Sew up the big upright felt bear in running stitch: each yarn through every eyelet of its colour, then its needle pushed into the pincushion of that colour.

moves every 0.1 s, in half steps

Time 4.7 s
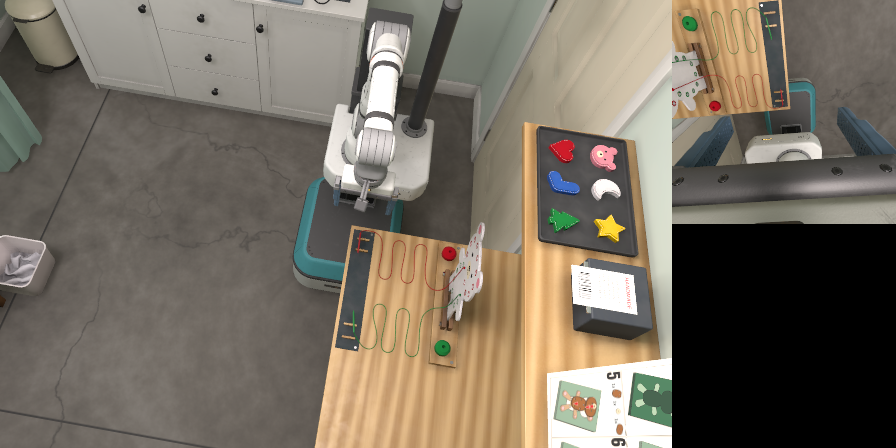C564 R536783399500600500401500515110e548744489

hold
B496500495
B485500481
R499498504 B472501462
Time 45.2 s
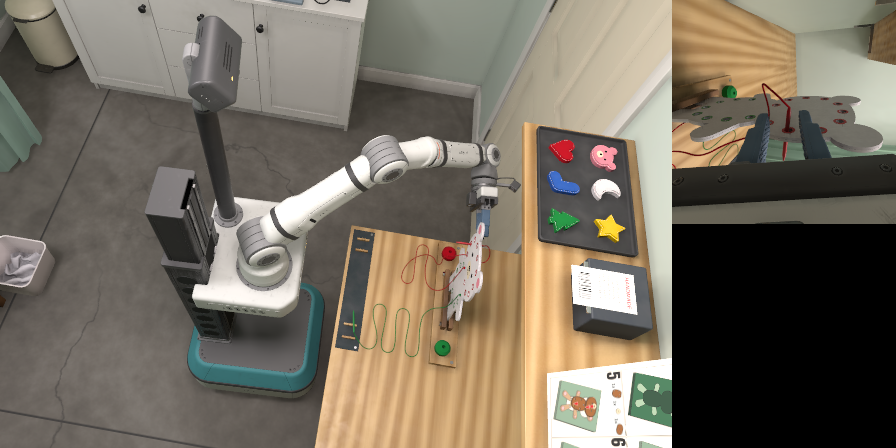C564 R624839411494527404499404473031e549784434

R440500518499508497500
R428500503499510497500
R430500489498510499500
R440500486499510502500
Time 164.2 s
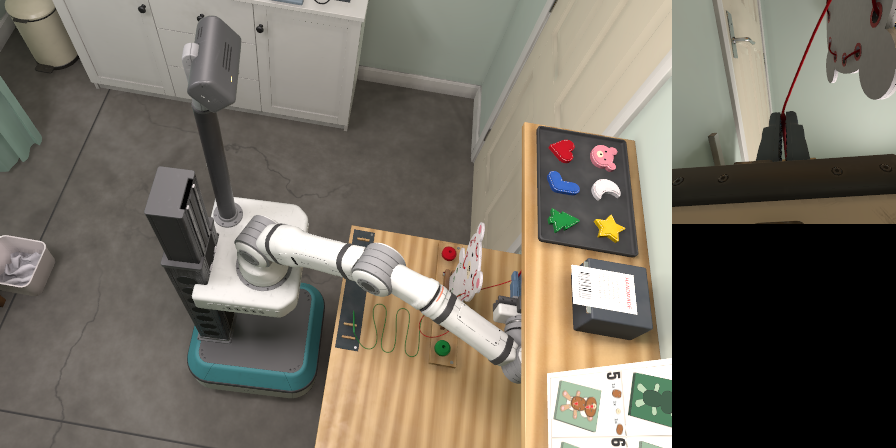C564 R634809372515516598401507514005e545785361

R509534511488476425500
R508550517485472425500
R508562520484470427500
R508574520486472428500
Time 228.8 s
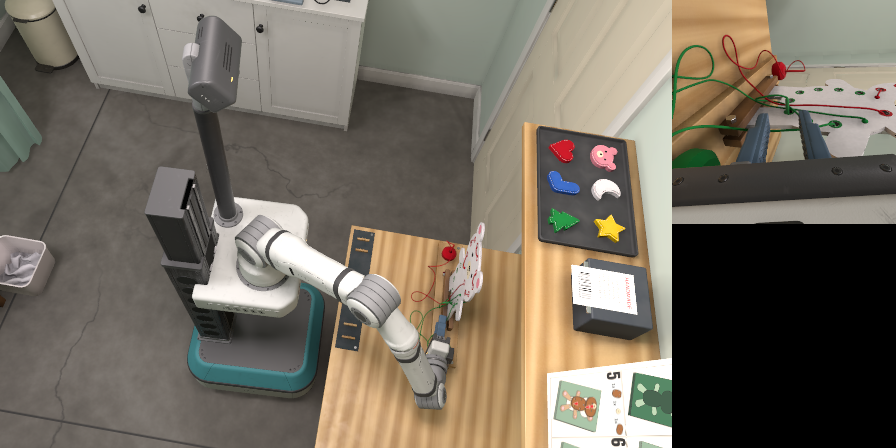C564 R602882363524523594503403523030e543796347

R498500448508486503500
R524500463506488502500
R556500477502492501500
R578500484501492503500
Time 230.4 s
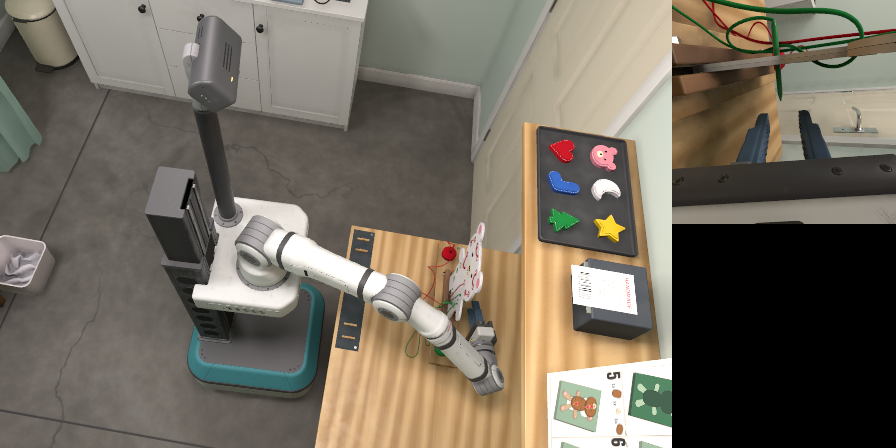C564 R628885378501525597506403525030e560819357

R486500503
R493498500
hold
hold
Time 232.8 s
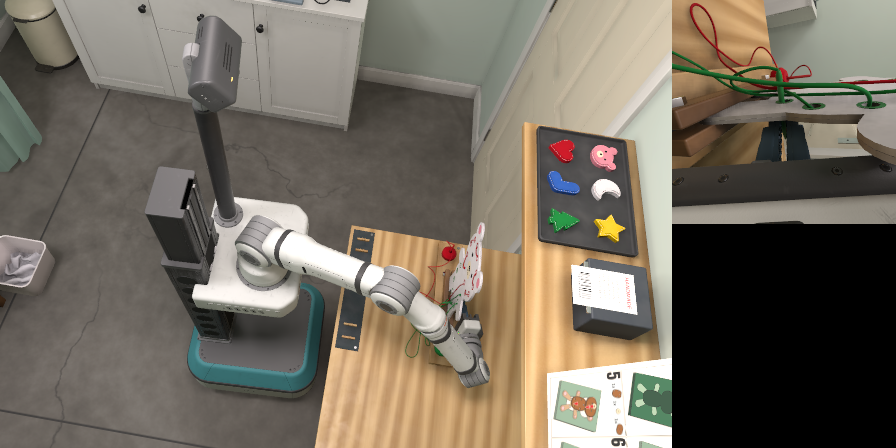C564 R619887383500526597508404526005e557810358

hold
R500500500
R507500500501502498500
R517498497501506496508
R527494489498518492500
R531492482497526486500
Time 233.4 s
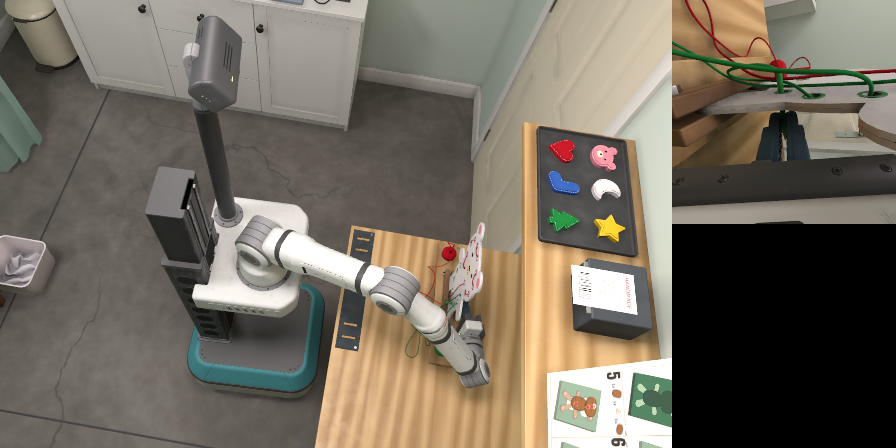C564 R622886382506526596507404525005e557809358

R537492481498520489500
R542494487500510493500
R540490493509504497500
R529480496521500497500
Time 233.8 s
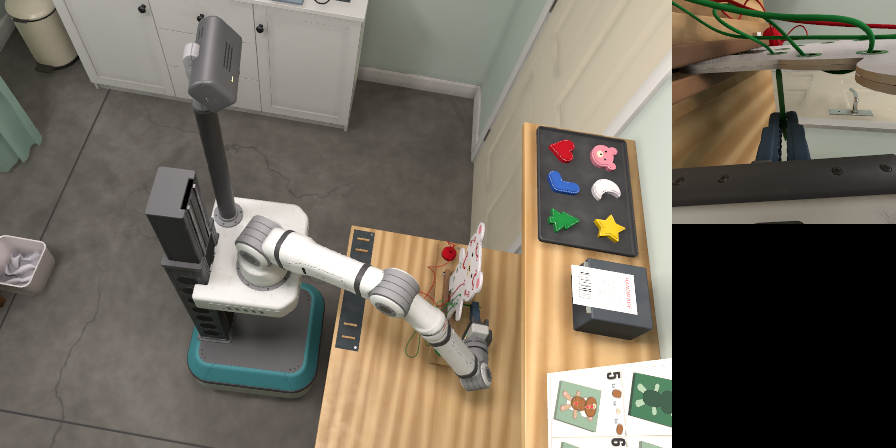C564 R630885379517524596503403523005e557811357

R518462495537498496500
R506450494550496493500
R496452495549496492500
R488462497540498493500
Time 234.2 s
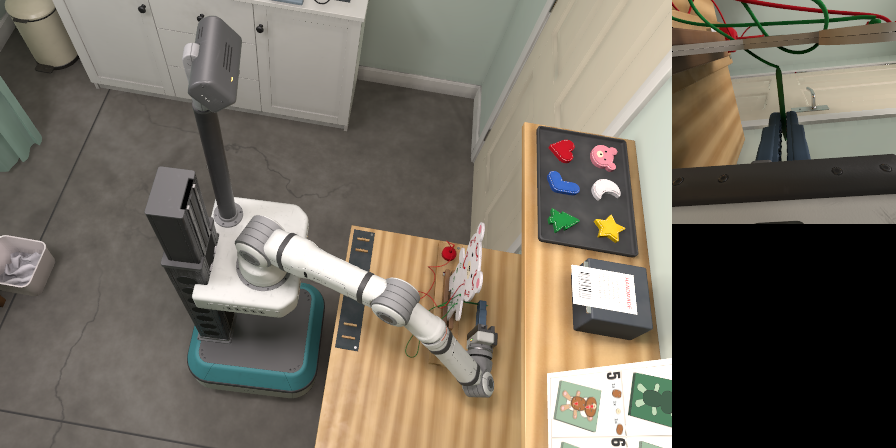C564 R632876378515494599499400494005e559822355

R476476501524498497500
R466490504510498499500
R463496504503500499500
R462500503
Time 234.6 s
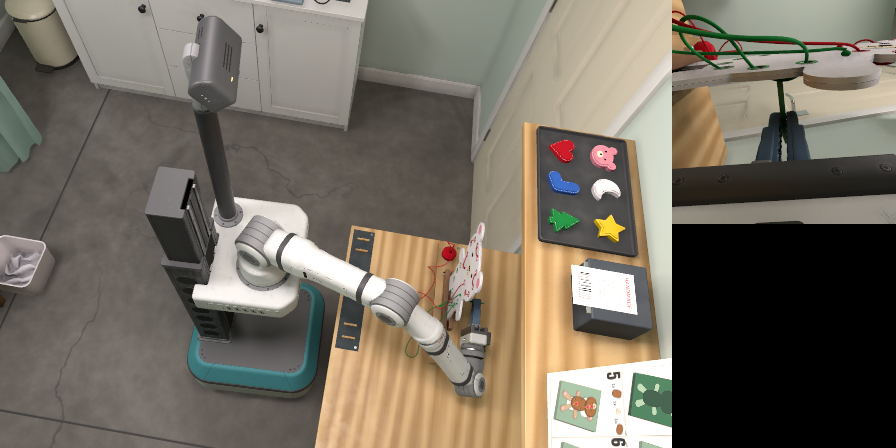C564 R627873378515483597498402483005e559820354

R462500503
R461500505
R466500504
R473500504500498500500
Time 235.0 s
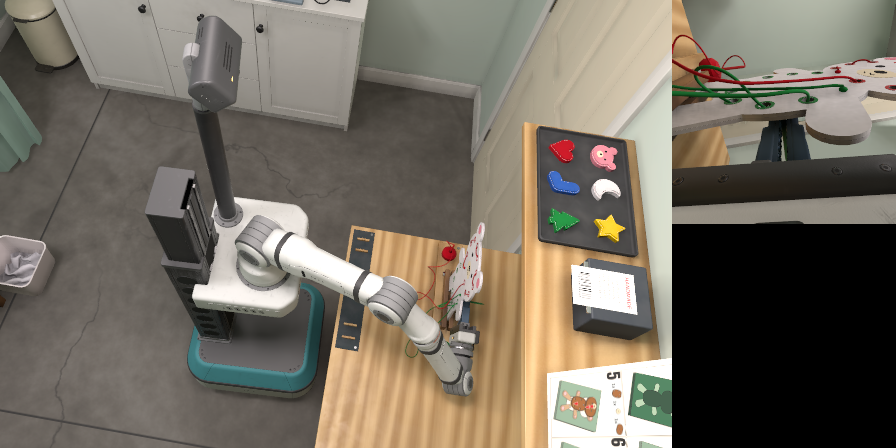C564 R619873379515483597498402483005e556814353

R484498502
hold
hold
hold
hold
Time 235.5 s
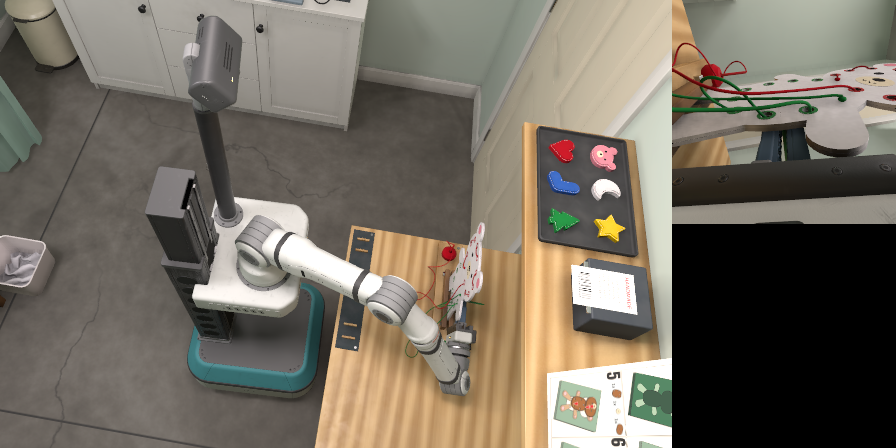C564 R617873379514483597498402483005e556813353

R508498498498498499490
R518494498499500494500
R531484497496502481500
R541472496492502466500
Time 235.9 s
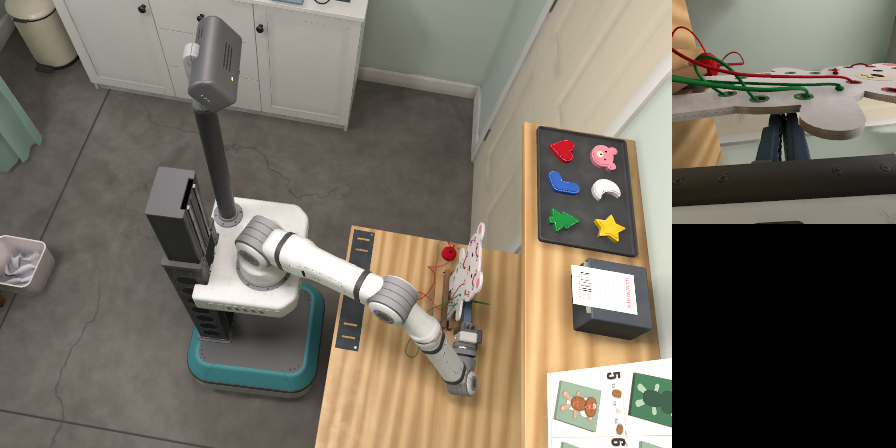C564 R622871379513484598488402485005e557815354

R548458496485502447500
R552448498484504434500
R553442499484506427500
R550444500482504426500
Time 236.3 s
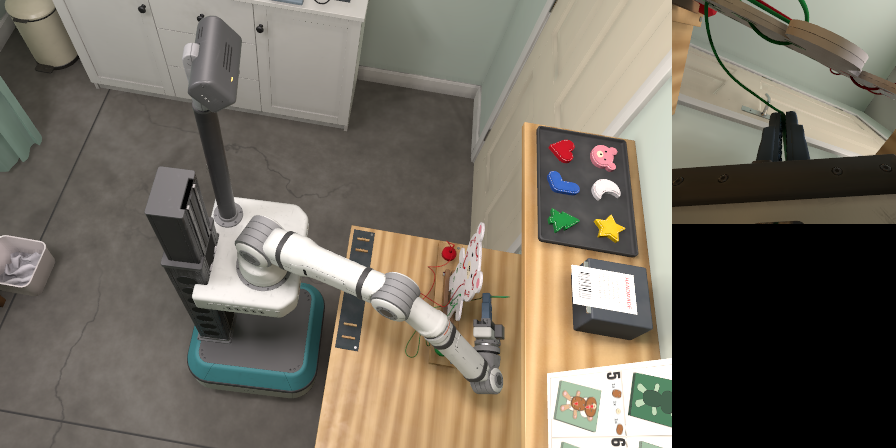C564 R633860378509490599444417497005e558815356

R544450498483502424500
R540458498485500425500
R534464499486500423500
R529468500486498423500
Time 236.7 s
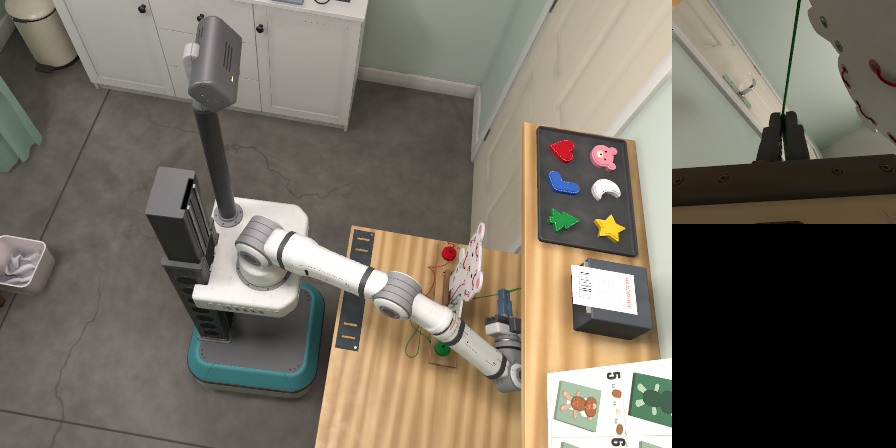C564 R641852378505498600409460504005e560818358

R523478501486498423500
R518492502488496425500
R510508507488494425500
R501524510488492425500
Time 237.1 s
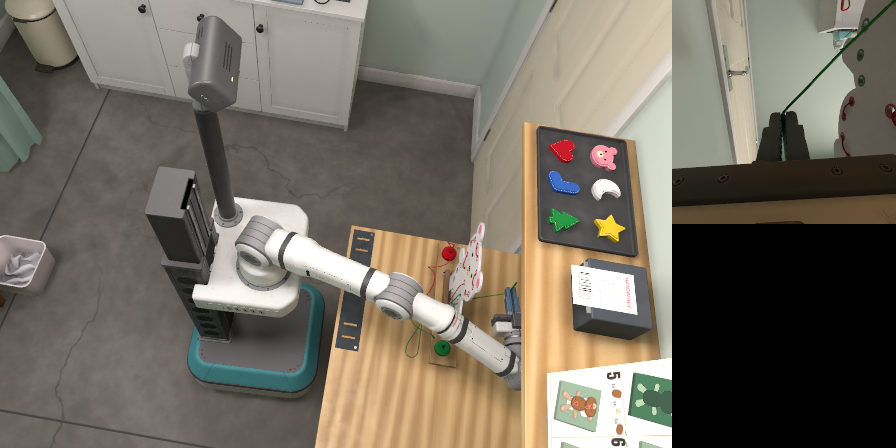C564 R644851379503506600401514502005e562822359

R494538513488490425500
R490548515488490425500
R488556518488488425500
R487560520488486425500
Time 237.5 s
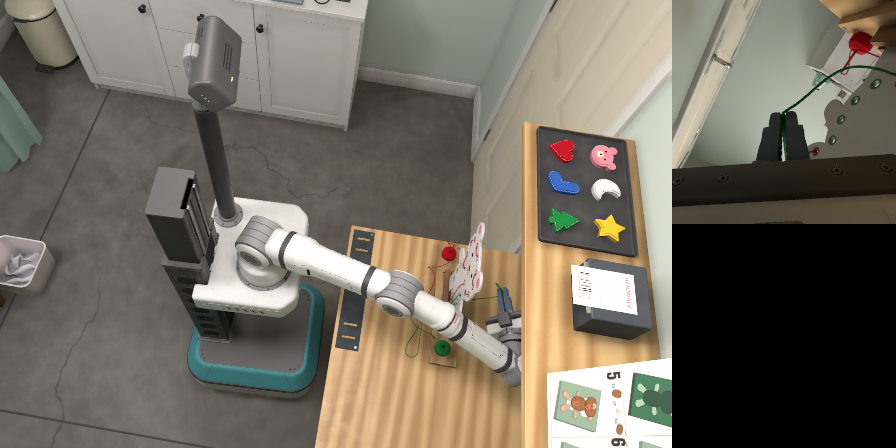C564 R642862382500513599423563492005e562822361

R484570523489486426500
R482576524490484428500
R482578524489484430500
R483576522489484433500
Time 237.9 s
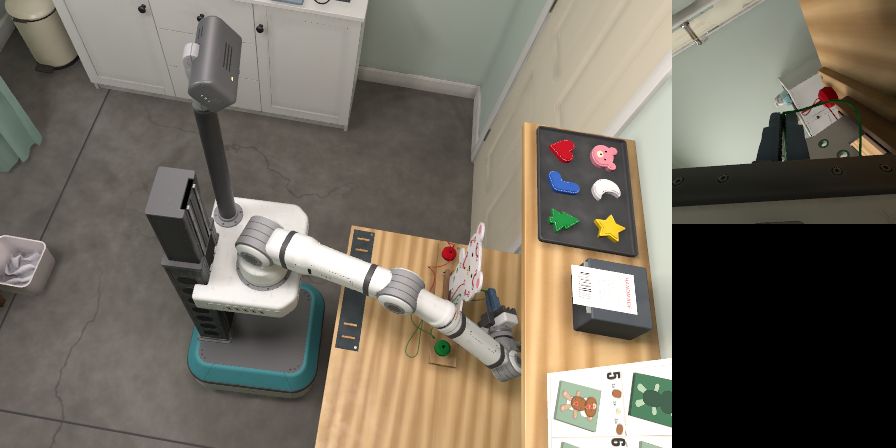C564 R639877387498521598466592480005e563823363

R484566521493486442500
R483552518495488453500
R482532512496492471500
R480514508496496485500
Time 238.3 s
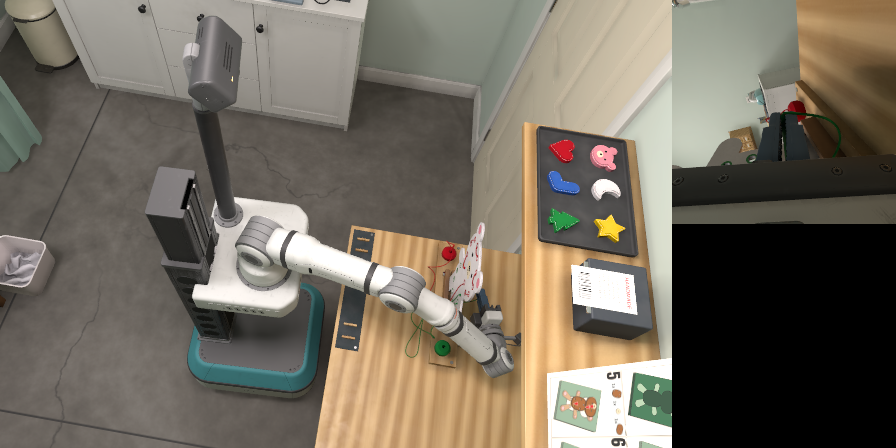C564 R635887390498525597495597475005e564823364

R488504504
hold
hold
hold
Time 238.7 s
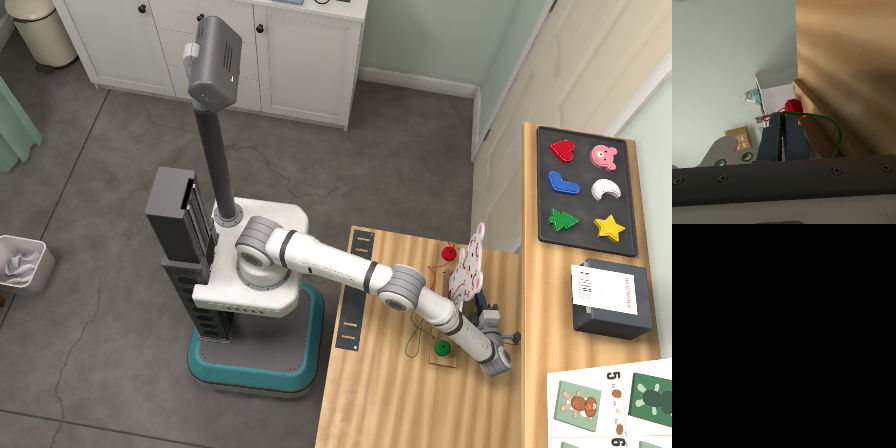C564 R634888391498526597496597474005e564821364

R492498502
R484496502501500498500
R477496502
R471498500
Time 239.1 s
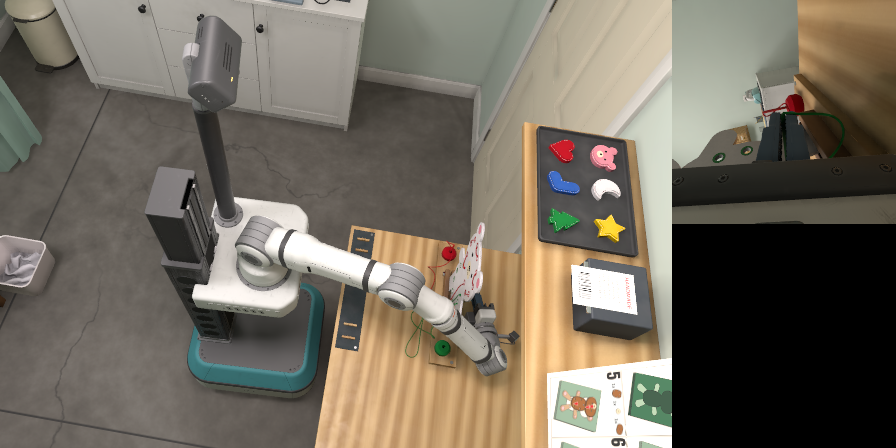C564 R631887391498525597497597475005e563818364

R467498499
R467496499500500500500
R467498499
R467498499
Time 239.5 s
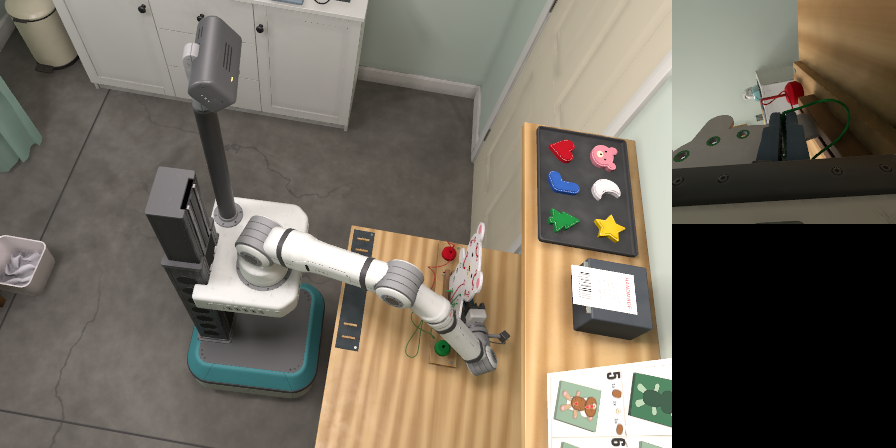C564 R624887391498525597497597475005e561812363

R472498498
R479498498500500500515
R488500499
hold
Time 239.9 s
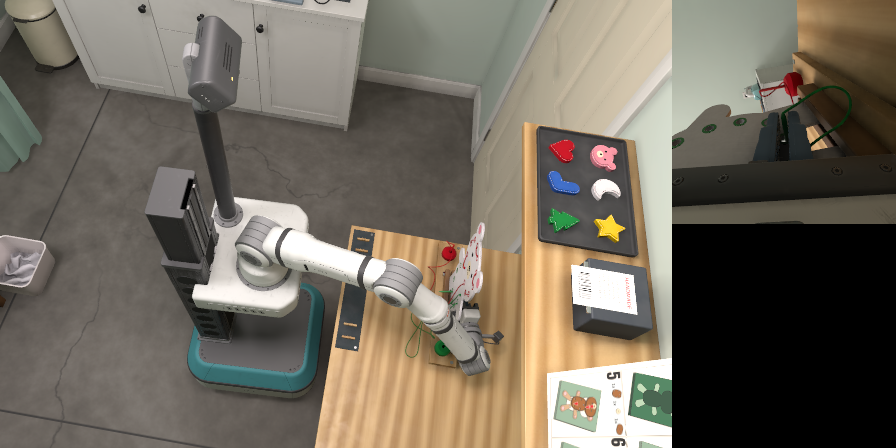C564 R620887391499525597497597475013e559808362

hold
hold
hold
hold
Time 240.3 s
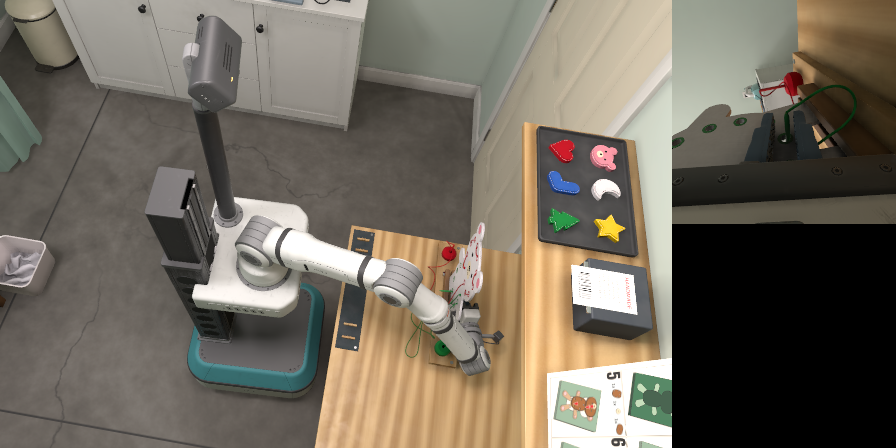C564 R620887391498525597497597475020e559808362

R500498493
R500494478
R499490461
R501486448500500500511
